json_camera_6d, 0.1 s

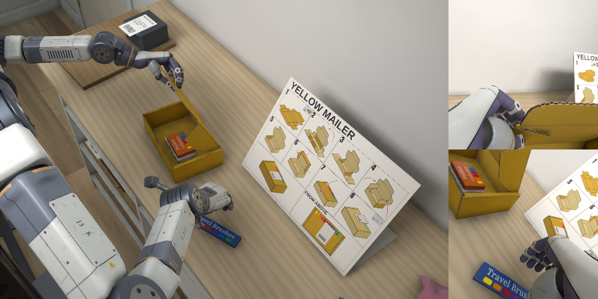R -41 161 1144, 0 64 77, 55 -64 53, 61, tips 15 8 125, 21 85 126, 4 84 125, -12 84 122, -27 87 109. L -136 -184 1297, 56 82 14, -78 58 -24, 0, tips 1 -39 122, 21 -49 123, 5 -54 125, -14 -60 123, -27 -50 109. Base. Camera 1907, 0 -64 -77
{"right": {"position": [-0.041, 0.161, 1.144], "rotation": [-0.835, -0.420, 0.356, 0.550, -0.641, 0.535], "gripper": 0.061, "thumb": [0.015, 0.008, 0.125], "index": [0.021, 0.085, 0.126], "middle": [0.004, 0.084, 0.125], "ring": [-0.012, 0.084, 0.122], "little": [-0.027, 0.087, 0.109]}, "left": {"position": [-0.136, -0.184, 1.297], "rotation": [0.279, -0.025, -0.960, -0.779, 0.578, -0.242], "gripper": 0.000, "thumb": [0.001, -0.039, 0.122], "index": [0.021, -0.049, 0.123], "middle": [0.005, -0.054, 0.125], "ring": [-0.014, -0.060, 0.123], "little": [-0.027, -0.050, 0.109]}, "base": [0.000, 0.000, 0.000]}

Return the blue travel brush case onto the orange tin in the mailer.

{"right": {"position": [-0.031, 0.178, 1.155], "rotation": [-0.830, -0.430, 0.354, 0.557, -0.635, 0.535], "gripper": 0.055, "thumb": [0.015, 0.012, 0.125], "index": [0.021, 0.081, 0.126], "middle": [0.004, 0.079, 0.125], "ring": [-0.012, 0.079, 0.122], "little": [-0.027, 0.083, 0.109]}, "left": {"position": [-0.135, -0.184, 1.297], "rotation": [0.278, -0.022, -0.960, -0.779, 0.579, -0.239], "gripper": 0.000, "thumb": [0.015, -0.065, 0.113], "index": [0.021, -0.042, 0.120], "middle": [0.005, -0.044, 0.120], "ring": [-0.013, -0.055, 0.121], "little": [-0.027, -0.051, 0.109]}, "base": [0.000, 0.000, 0.000]}
